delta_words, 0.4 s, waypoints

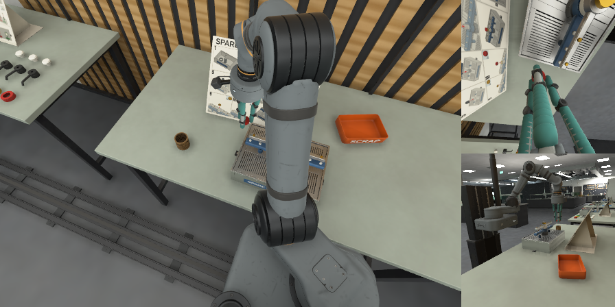R 48 599 472, 0 100 2, 63 1 -78, 29. Base. Camera 1580, 0 87 49, 100 0 0

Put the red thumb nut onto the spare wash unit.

R right 100 up 60 near 78 tipnear 1 close 29 B500500500
